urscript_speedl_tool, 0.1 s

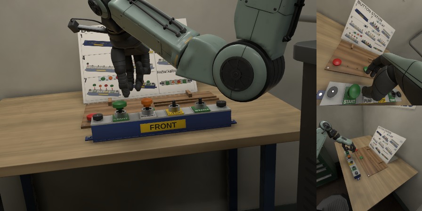R -90 216 889, 0 100 0, 28 0 96, 42, tips 19 26 148, 31 86 150, 8 87 149, -13 49 79. Base. Camera 331, -2 29 96, 100 7 0

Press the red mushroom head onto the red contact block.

speedl(in_tool([0.219, 0.050, 0.023, 0.00, 0.00, 0.00]), a=5)
rq_move(162)
set_thumb([0.000, 0.000, 0.000])
set_index([0.000, 0.000, 0.000])
set_middle([0.000, 0.000, 0.000])
set_ring([0.000, 0.000, 0.000])
set_base([0.000, 0.000, 0.00])
